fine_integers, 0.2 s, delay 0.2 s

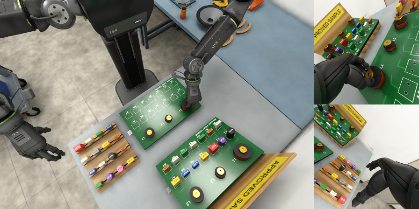R 455 -409 245, 0 0 -100, 99 14 0, 81, tips 13 -10 103, 19 89 104, 5 90 105, -9 39 82, -21 46 86. L 503 111 45, 1 0 -100, -94 34 -1, 17, tips 15 -25 104, 21 -55 106, 4 -53 105, -8 -36 47, -18 -35 42. Base. Camera 658 -136 702, -32 15 -94, 48 88 -2
45502,-40903,24525,20545,23742,-8,8060,1265,-1035,10330,1950,8885,10433,478,8963,10528,-940,3876,8169,-2100,4603,8575,50276,11075,4462,-18051,25649,-41,1699,1469,-2464,10402,2095,-5514,10572,424,-5332,10509,-824,-3626,4699,-1837,-3496,4233,0,0,0

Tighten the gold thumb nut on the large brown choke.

45488,-40875,24492,20551,23754,9,8060,1262,-942,10377,1970,8647,10478,544,8812,10528,-858,3351,5630,-1764,3247,5040,50213,10796,4499,-17935,25841,-89,0,668,-5264,9102,1764,-3682,9925,494,-3898,9795,-830,-3638,4677,-1811,-3499,4231,-5,2,1
